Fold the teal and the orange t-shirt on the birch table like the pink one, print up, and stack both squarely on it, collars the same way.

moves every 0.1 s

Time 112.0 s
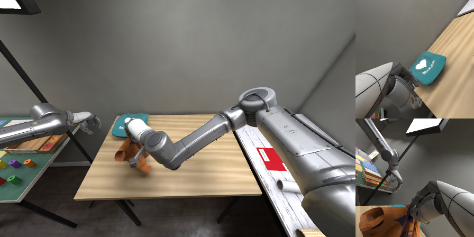C540 R450602348461582542445443561000t518549632i525562635m506560635r488556632e567556338 L383626378499600508466508406028t515471635i525427636m507427636r488427631e352554268

R517476508t502520490e519481499
R520475509t502520490e521480499
R522476509t502520490e524479497 Le501504503
R524475511t502520490e527478495
R526476512t502520490e529479493
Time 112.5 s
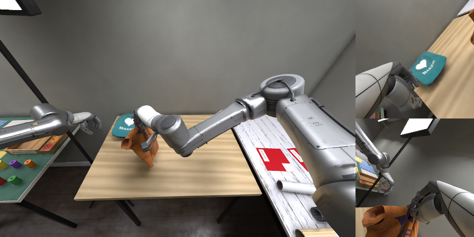C540 R461590354461582542445443561000t518549632i525562635m506560635r488556632e580546336 L383627378499600509466508406028t515471635i525427636m507427636r488427631e352554268

R527478511t502520490
R528479512t502520490
R529480512t502520490
R529482512t502520490e527485486
R528484511t502520490e527485486
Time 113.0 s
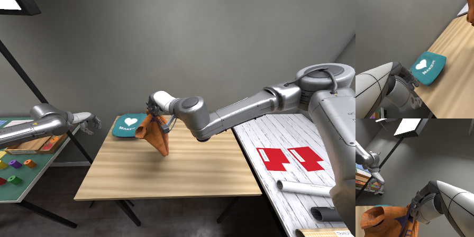C540 R476579362461582542445443561000t518549632i525562635m506560635r488556632e597536330 L383626378499600508466508406028t515471635i525427636m507427636r488427631e352554268

R527486510t502520490e525489486
R526487510t502520490
R524490509t502520490
R522491508t502520490
R521493507t502520490
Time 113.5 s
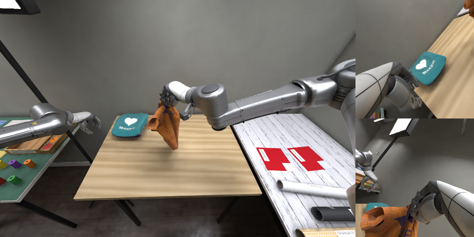C540 R489573367461582542445443561000t518549632i525562635m506560635r488556632e610531323 L383626378499600508466508406028t515471635i525427636m507427636r488427631e352554268

R519494506t502520490
R513495504t502520490
R506497501t502520490
Rt502520490
Rt502520490
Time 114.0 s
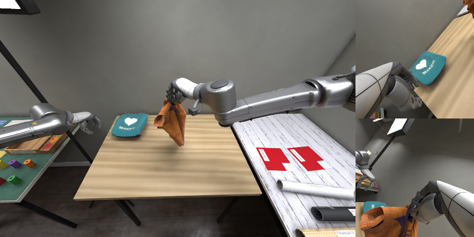C540 R494571370461582542445443561000t518549632i525562635m506560635r488556632e614530320 L383626378499600508466508406028t515471635i525427636m507427636r488427631e351554268

Rt502520490
Rt502520490
Rt502520490
Rt502520490
Rt502520490
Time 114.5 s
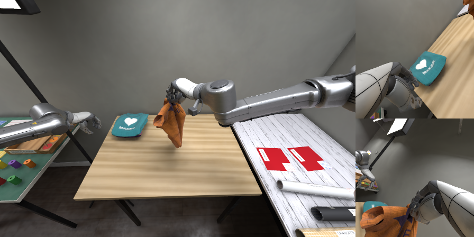C540 R494571370461582542445443561000t518549632i525562635m506560635r488556632e614530320 L383626378499600508466508406028t515471635i525427636m507427636r488427631e352554268

Rt502520490
Rt502520490
Rt502520490
Rt502520490
Rt502520490
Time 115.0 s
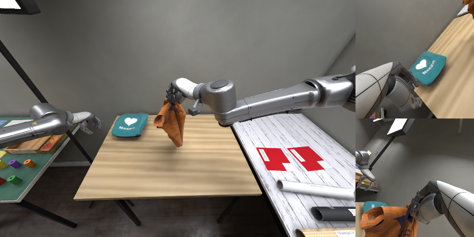C540 R494571370461582542445443561000t518549632i525562635m506560635r488556632e614530320 L383626378499600508466508406028t515471635i525427636m507427636r488427631e352554268

Rt502520490
Rt502520490
Rt502520490
Rt502520490
Rt502520490
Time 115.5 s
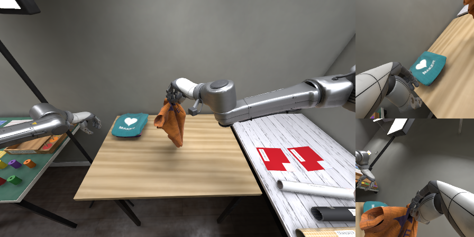C540 R494571370461582542445443561000t518549632i525562635m506560635r488556632e614530320 L383626378499600508466508406028t515471635i525427636m507427636r488427631e352554268

Rt502520490
Rt502520490
Rt502520490
Rt502520490
Rt502520490
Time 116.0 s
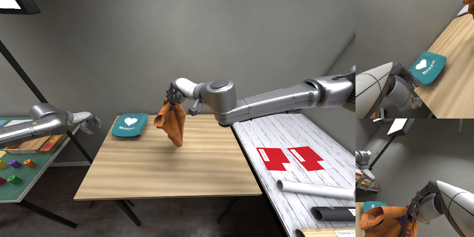C540 R494571370461582542445443561000t518549632i525562635m506560635r488556632e614530320 L383626378499600508466508406028t515471635i525427636m507427636r488427631e352554268

Rt502520490
Rt502520490
Rt502520490
Rt502520490
Rt502520490
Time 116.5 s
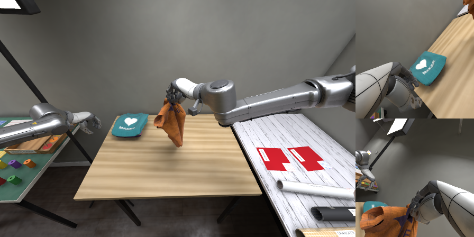C540 R494571370461582542445443561000t518549632i525562635m506560635r488556632e614530320 L383626378499600508466508406028t515471635i525427636m507427636r488427631e352554268

Rt502520490
R503499499t502520490
R511499502t502520490e505498495
R521499505t502520490
R526499506t502520490
R527499507499500499500t502520490
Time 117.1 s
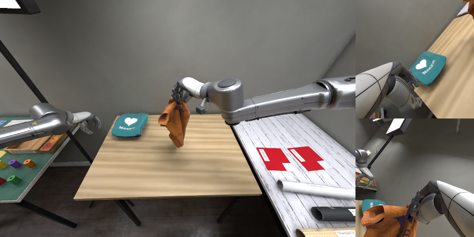C540 R501571372461582542445443561000t518549632i525562635m506560635r488556632e620530315 L383626378499600508466508406028t515471635i525427636m507427636r488427631e352554268

R526499507t502520490
R526499506t502520490
R526499506499501500500t502520490
R527498506t502520490e513495485
R527499506499500499500t502520490
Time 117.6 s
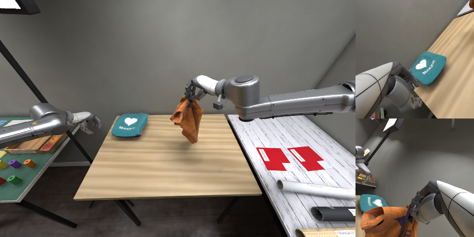C540 R513571376462583541445444562000t518549632i525562635m506560635r488556632e629529306 L383626378499600508466508406028t515471635i525427636m507427636r488427631e351554268

R526499505t502520490
R527499505499500499500t502520490
R528500504t502520490
R530502504499500499500t502520490
R531504504499500499500t502520490
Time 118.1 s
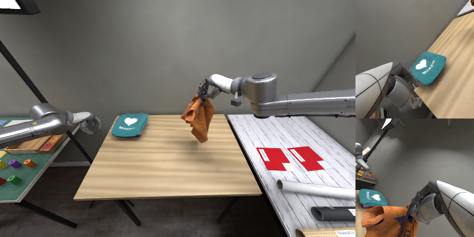C540 R530572380464584540443446563000t518549632i525562635m506560635r488556632e636528297 L383626378499600508466508406028t515471635i525427636m507427636r488427631e351554268

R530506503499500499500t502520490
R528508503498500498500t502520490
R522510502t502520490
R515511501499500499500t502520490
R507513500498501498500t502520490
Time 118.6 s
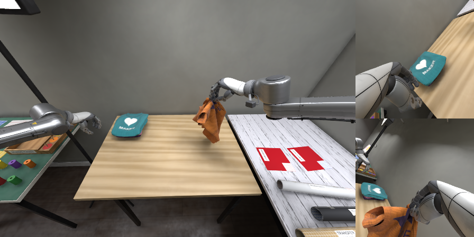C540 R543577382466586537442449564000t518549632i525562635m506560635r488556632e640530291 L383626378499600508466508406028t515471635i525427636m507427636r488427631e351554268

R499514500t502520490
R493517499499500499500t502520490
R490520498499500499500t502520490
R486522499498500498500t502520490
R481523499498500498500t502520490
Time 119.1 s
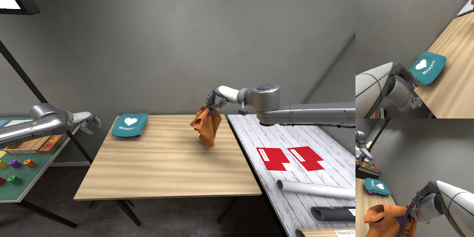C540 R539588382469588535441453566000t518549632i525562635m506560635r488556632e638534296 L383626378499600508466508406028t515471635i525427636m507427636r488427631e351554268

R473524498498500498500t502520490e484511525
R466527498498500498500t502520490e477512531
R464528498498500498500t502520490
R465529498498500498500t502520490
R467529498499500498500t502520490
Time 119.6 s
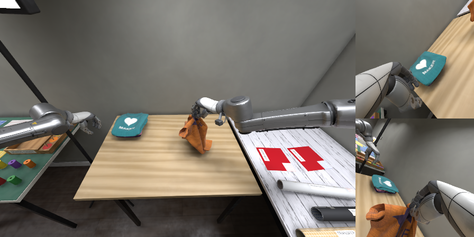C540 R521603381472591531439458568000t518549632i525562635m506560635r488556632e627542311 L383626378499600508466508406028t515471635i525427636m507427636r488427631e352554268

R468530498499500499500t502520490
R469530498499500499500t502520490
R469530498499500499500t502520490e472524521
R470530498499500499500t502520490e470522520
R471529498499500499500t502520490
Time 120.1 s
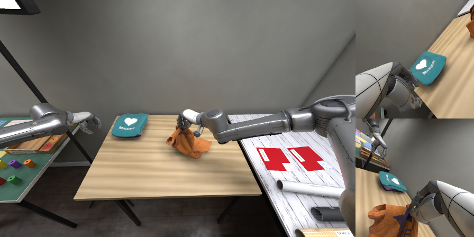C540 R504621380474592528438462568000t518549632i525562635m506559635r488556632e612555323 L383626378499600509466508406028t515471635i525427636m507427636r488427631e352554268

R472528498499500499500t502520490
R472528498499500499500t502520490
R473527498499500499500t502520490
R474525498499500499500t502520490
R478521498t502520490e475518507
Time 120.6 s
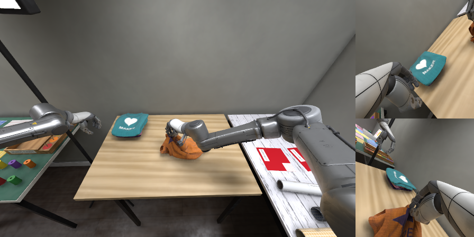C540 R488636380476594526437465569000t518549632i525562635m506559635r488556632e597569329 L383626378499600508466508406028t515471635i525427636m507427636r488427631e352554268

R481518498500500499500t502520490
R484515499t502520490
R487512499t502520490
R488510498500500501500t502520490
R489509498t502520490
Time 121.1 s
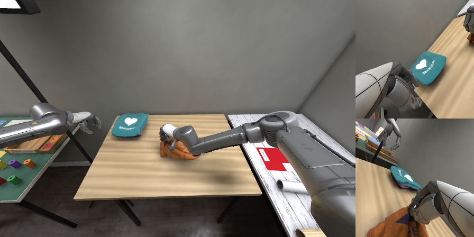C540 R479645379477594525437466570000t518549632i525562635m506559635r488556632e588576330 L383626378499600508466508406028t515471635i525427636m507427636r488427631e352554268

R490508499t502520490
R491508498t502520490
R493506499t502520490
R494504499t502520490
R497502499t502520490
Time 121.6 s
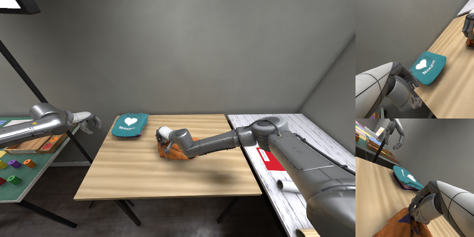C540 R474649379477594525437466570000t518549632i525562635m506559635r488556632e583580330 L383626378499600508466508406028t515471635i525427636m507427636r488427631e352554268

R500500499t502520490
Rt502520490
Rt502520490
Rt502520491
R500499500499500499500t501514494i498486495m500495498r500501500
R499499500t499502499i499493498m500499499r500504500
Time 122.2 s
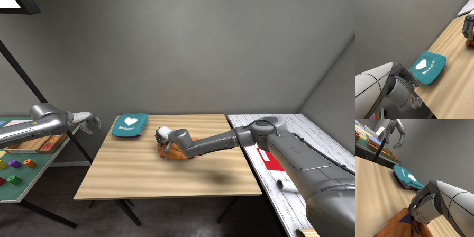C540 R473650379478594525437467570000t518548632i526562636m507559635r488556632e582580330 L383626378499600508466508406028t515471635i525427636m507427636r488427631e352554268

R499498500499500499500t498490502i499501500m500504500r500508500
R499498500499500499500i499499500m500502501r500505500e493491505
R499498500499500499500t498488502i500504500m500505501r500506500e492491505
R500498501498500499500t499496501i500502500m500502500r500502500e495493503
R501498500498500498500t499496500i500505500m500505500r500505500
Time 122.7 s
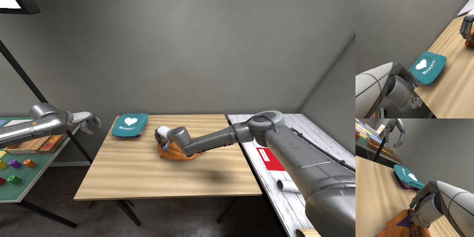C540 R473649380480595522436470571012t516536634i525564635m507564635r488564632e580576332 L383626378499600508466508406028t515471635i525427636m507427636r488427631e352554268

R500498500t500499500i500501500m500501500r500501500
R500498500499500499500t499496500i500504500m500504500r500504500
R501498500499500499500t500499500i500501500m500501500r500501500
R501498500498500499500t499496500i500504500m500504500r500504500
R501498500498500498500t500499500i500501500m500501500r500501500
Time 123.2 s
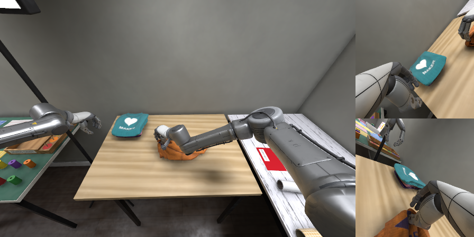C540 R473649380482596519435474572020t516532634i525568635m507569635r488569632e578573333 L383626378499600508466508406028t515471635i525427636m507427636r488427631e352554268

R501497500t499496500i500504500m500504500r500504500
R500496499499500499500t499494500i500507500m500506500r500507500
R501494499498501499500t499491500i500509500m500509500r500509500
R502490500498502498500
R503484500498503497500
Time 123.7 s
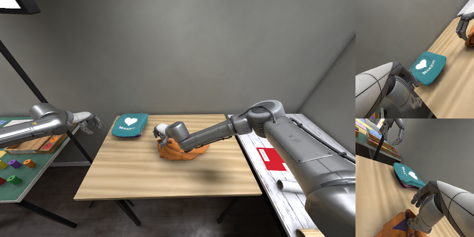C540 R473646380486598517436478574038t514524634i525578635m507578635r488579632e576568335 L383626378499600508466508406028t515471635i525427636m507427636r488427631e352554268

R504480499497502498500
R504478499497502498500
R505477499497502498500e496468504
R506479500498502497500e496471503 L501498499500501500500
R507482500498503497500e496476502 L502499499500502500500
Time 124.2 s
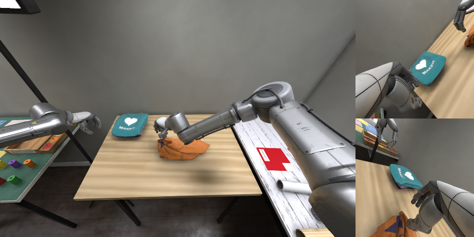C540 R475636381490599513438484577039t514523634i525578635m507579635r488579632e576553337 L383626378500600508465508407028t515471635i525427636m507427636r488427631e352554268

R509487499497505498500 L503499498501503499500
R512489500497507499500t500501500i500499500m500499500r500499500 L505498498501504499500
R518491499498508499500 L507499498501505499500
R523491499498509499500m500499500 L509499498501506499500
R527493499497508499500t500501500m500499500e511488497 L511499497501505499500
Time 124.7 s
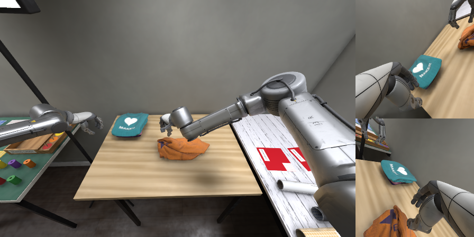C540 R483630380493599509448489585038t514524634i525577635m507578635r488578632e580545336 L386626378502599510458510410028t515471635i525427636m507427636r488427631e352553268

R531493499497508498500t500501500i500499500m500499500r500499500 L513499497501505499500
R535493499498509498500 L514500497501505499500
R536494499498508499500t500501500i500499500m500499500r500499500 L516499497501505499500
R538495499497508499500t500504500i500498500r500499500e522491492 L517499496501505499500
R539495499497508499500t500501500i500499500m500499500r500499500e521488491 L517500496501504499500
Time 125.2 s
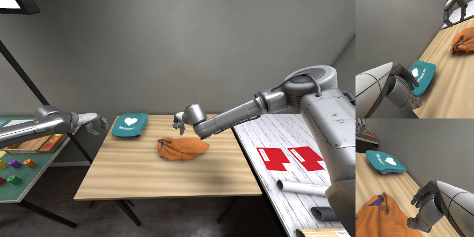C540 R502627381497600505462494592034t514526634i525576635m507576635r488577632e592540333 L393626377505599511450512415028t515471635i525427636m507427636r488427631e352554269

R538495500498508499500e520489491 L517500496500504499500
R537497499498509498500t500499500i500499500m500499500r500499500 L518500496500504499500
R536498499497509498500t500501500 L518500497501504500500
R535499500497508499500t500501500 L518501496501504500500
R533498501498509499500e516495491 L519500496501504499500
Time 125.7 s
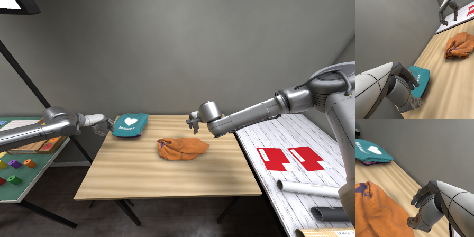C540 R522626381499600501478499597032t515527634i525574635m507575635r488576631e603536327 L403627375507599512443514419028t515471635i525427636m507427636r488427631e353556271

R532499500500509499500r500499500e513496492 L519500496501504499500
R531500500500509499500m500499500e513498492 L517500497500503499500t500501500i500499500m500499500r500499500
R531502499500510500500e515501491 L517499497500503499500
R531502499500510500500e514501491 L517499496501503499500
R531502500500509500500e514502491 L516500496501503500500
